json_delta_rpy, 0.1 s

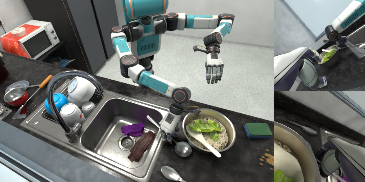R 772 -160 196, 16 6 -99, 36 -93 0, 27, tips 15 27 122, 23 68 123, 6 68 122, -8 31 78, -18 32 71. L 610 130 329, 41 -23 -88, -77 44 -47, 49, tips 14 -16 122, 21 -80 123, 4 -80 123, -13 -81 119, -28 -82 106. Camera 1126 -390 957, -68 17 -71, 34 94 -10

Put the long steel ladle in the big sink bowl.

{"right": {"position": {"x": 0.1, "y": 0.0, "z": -0.9}}, "left": {"position": {"x": 0.0, "y": 0.1, "z": 0.0}}}
